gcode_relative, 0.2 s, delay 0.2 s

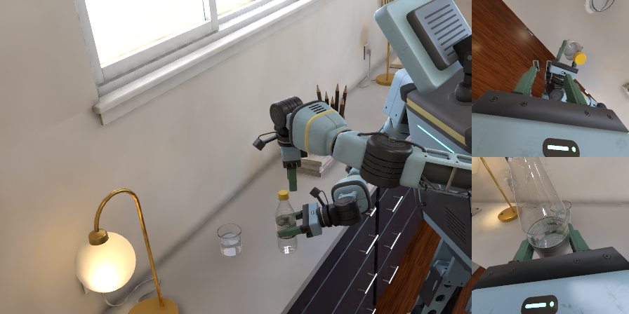R 477 -213 135, 91 -31 -27, -31 -95 2, 59. L 460 -128 349, 0 1 -100, -21 -98 -1, 55. Camera 777 1030 1079, -13 -87 -47, -97 20 -11

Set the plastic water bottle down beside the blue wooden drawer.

T1 G91 G1 X3.9 Y-46.5 Z0.2 A0.1 B0.0 C-5.0 S53.2
